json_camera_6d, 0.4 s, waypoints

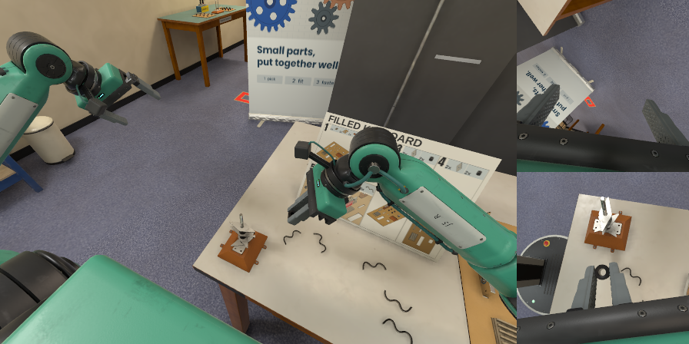R 78 93 492, -51 59 63, 9 -69 72, 18. L -316 -169 591, 33 15 93, -83 51 21, 110. Base. Camera 1386, 0 -72 -70
{"right": {"position": [0.078, 0.093, 0.492], "rotation": [-0.857, -0.424, -0.295, 0.095, -0.691, 0.717], "gripper": 0.018}, "left": {"position": [-0.316, -0.169, 0.591], "rotation": [0.445, 0.846, -0.292, -0.834, 0.511, 0.209], "gripper": 0.110}, "base": [0.000, 0.000, 0.000]}

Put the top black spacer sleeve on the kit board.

{"right": {"position": [0.230, 0.108, 0.478], "rotation": [-0.836, -0.529, -0.148, 0.296, -0.661, 0.689], "gripper": 0.000}, "left": {"position": [-0.317, -0.169, 0.591], "rotation": [0.446, 0.846, -0.292, -0.834, 0.511, 0.208], "gripper": 0.110}, "base": [0.000, 0.000, 0.000]}
